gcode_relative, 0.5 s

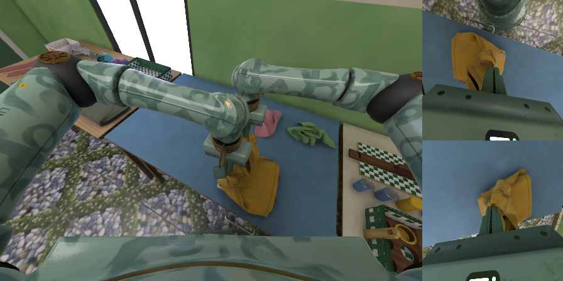R 457 -124 965, -9 -13 -99, -44 -89 16, 1. L 321 -53 970, -7 -12 -99, 43 89 -14, 2. Base. Head 0 54. Camera 137 -1 1369, 58 0 -81, 0 -100 0

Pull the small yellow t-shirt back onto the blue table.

T1 G91 G1 X0.0 Y0.0 Z0.0 A0.0 B0.0 C0.0 S0.0
T2 G91 G1 X0.5 Y0.3 Z0.6 A0.0 B0.0 C0.0 S0.0
M100 (base) 46.1 82.4 -0.1
